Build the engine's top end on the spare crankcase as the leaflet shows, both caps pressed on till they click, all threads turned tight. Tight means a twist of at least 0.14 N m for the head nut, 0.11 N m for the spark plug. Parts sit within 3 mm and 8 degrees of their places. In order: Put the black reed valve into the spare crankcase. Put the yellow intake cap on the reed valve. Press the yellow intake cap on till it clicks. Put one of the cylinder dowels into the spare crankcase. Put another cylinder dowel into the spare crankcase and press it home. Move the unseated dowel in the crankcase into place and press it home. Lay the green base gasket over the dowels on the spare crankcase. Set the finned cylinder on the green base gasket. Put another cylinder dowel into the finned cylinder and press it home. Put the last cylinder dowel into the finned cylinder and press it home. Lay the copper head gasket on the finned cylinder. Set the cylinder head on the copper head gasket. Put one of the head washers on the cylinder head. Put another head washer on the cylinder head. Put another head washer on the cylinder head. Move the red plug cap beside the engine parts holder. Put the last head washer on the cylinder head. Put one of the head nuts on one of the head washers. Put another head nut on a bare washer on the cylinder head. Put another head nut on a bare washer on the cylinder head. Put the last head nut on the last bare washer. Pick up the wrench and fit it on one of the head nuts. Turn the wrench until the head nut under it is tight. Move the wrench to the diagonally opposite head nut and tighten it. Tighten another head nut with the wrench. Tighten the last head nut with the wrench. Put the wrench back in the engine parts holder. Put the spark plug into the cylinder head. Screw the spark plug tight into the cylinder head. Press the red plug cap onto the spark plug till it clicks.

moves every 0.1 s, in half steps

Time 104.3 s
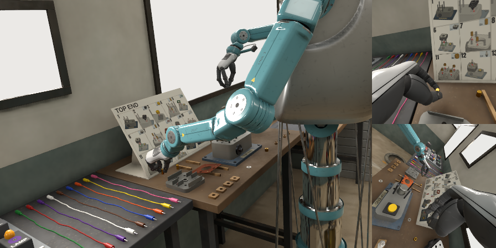C515 R540555605500600500415500447003t513534619i526552626m504552626e629500636 L467612520509587549598501482000t515463624i517443625m506456564e533547442

Rt506535482i493480490m499481487 L567478541500516500500m500499498
Rt508542474i492477486m499478483 L577476549501520498500
Rt505529482i495484490m499485489 L582474552501522498500
Rt503521487i497486492m498488492 L584472552500522500500e515506496
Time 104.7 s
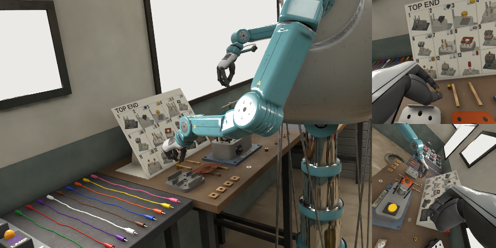C515 R540555605500600500415500447000t515548616i522548624m506545622e629500636 L482607529515587548595500470000t515463624i517443625m506455562e538549440

Rt501514491i498489495m498491495 L585474551500520500500e513506499
Rt500508494i500491497m498495497 L584474552500520500500
Rt498501498i500495499m497498500 L584474552501522498500
Rt497493501i499502501m499501501 L584472552501522498500
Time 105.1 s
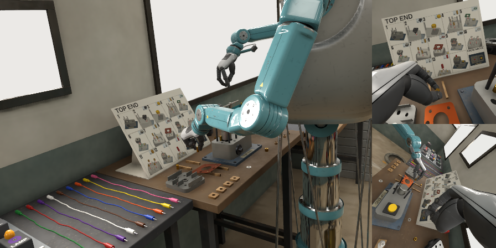C515 R540555605500600500415500447000t515547615i525547625m503544622e629500636 L502601541523587544589500454000t515463624i517443625m506455562e541551441

Rt498486504i501506502m501506504 L584472552500522500500
Rt498485505i501506502m502507504 L580474551500520500500
Rm501506503 L574476546500518500500
Rt500505499i498496498m500497498 L562484538500516500500t503489497i501510497
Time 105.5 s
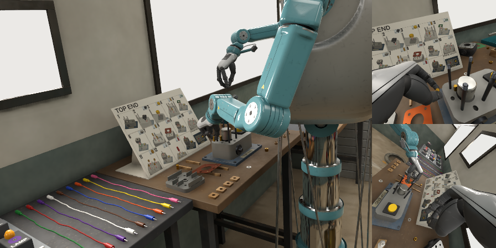C515 R540555605500600500415500447004t513533620i526553627m505550626e629500636 L519596551528587541582500442000t515463624i517443625m506455562e544553446

Rt504528488i495484493m499486490 L546494529500514500500
Rt507543475i492476487m498478484 L528508517
Ri493483490 L514518508501504498500
Rt504528483i495489494m497485490 L505514502
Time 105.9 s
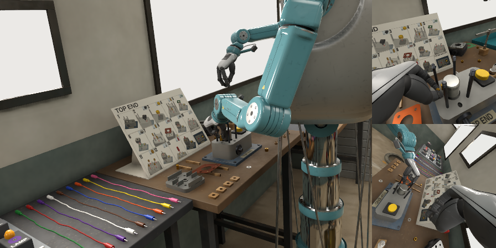C515 R540555605500600500415500447000t515545618i522545623m506546623e629500636 L524598554531587539578500438000t517463624i517443626m506455562e545553449

Rt503521486i498490495m497488492
Rt501515491i500492497m497491495 Lt500489496i501511496
Rt501509494i504493498m497495498
Rt500503497i506499500m497499500
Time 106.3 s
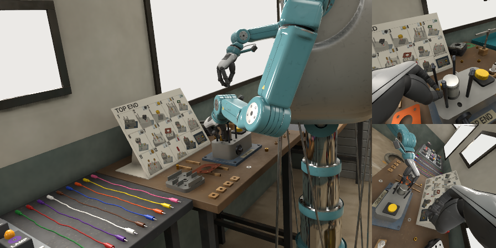C515 R540555605500600500415500447000t515543618i525545624m505546623e629500636 L524598554531587539578500438000t517463624i516443625m506455562e545553449

Rt498495500i501505502m497503502 L493494497500492500500
Rt498488503i501508503m501506504 L481486489499480502500
Rm501505503 L472476483501470503500
Rt501504499i499498499m500497498 L469472482501464503500e531512499
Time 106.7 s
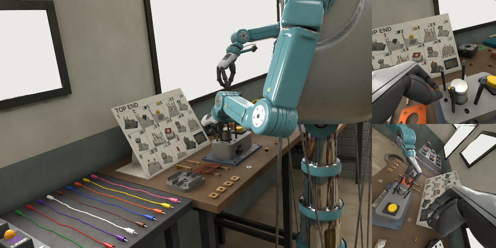C515 R540555605500600500415500447003t513533620i526552626m505551626e629500636 L520594552524587544587501451000t516463624i516443625m506455562e549555448

Rt504527488i495485493m499486490 L467472481500462500500
Rt508542475i492477487m498478483 L465472480500462500500e525508507
Ri493483490m497481486 L465470480499462502500e513502506
Rt504528482i495489494m496485490 L466470478499462502500e499500506
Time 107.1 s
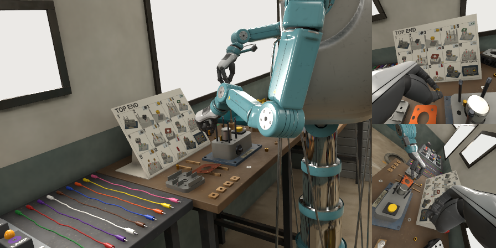C515 R540555605500600500415500447000t515544618i522545623m506547623e629500636 L512588548510587548597501477000t516463624i516443625m506455562e554556449

Rt503522487i498491496m497488493 L467470481499462502500e494498508
Rt502515491i500493497m497491495 L467470481499462502500e491498511
Rt501509494i503494498m497495498 L467470481501462503500e485496513
Rt500502497i506499500m496499500 L467472481501462503500e489498519
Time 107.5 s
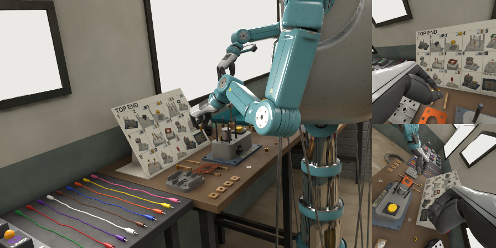C515 R540555605500600500415500447000t515543617i525546624m505547623e629500636 L504582544495587550600503504000t516463624i516443625m506455562e552556451

Rt498494500i502505502m497503502 L466470483499462502500e499500528
Rt498488503i502508503m501506504 L466470483500462500500e497498531
L466472483500462500500e485494528
Rt501504500i498497499m500497498 L464472482499462502500e482492531
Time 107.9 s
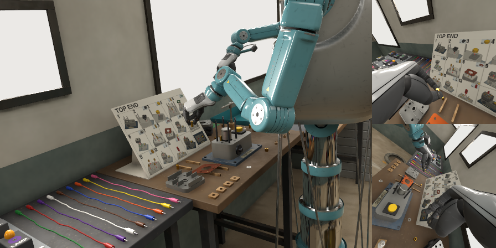C515 R540555605500600500415500447003t513534619i526552626m505551627e629500636 L497576541483586547596503528000t516463624i516443625m506455562e550555457

Rt504527489i495485493m499485490 L464472482499462502500e488492536
Rt508542476i492477487m498477483 L466470483499462502500t499489496
Rt507536477i493483489 L470472484499466502500
Rt504529482i495490494m496485490 L473476486499470502500
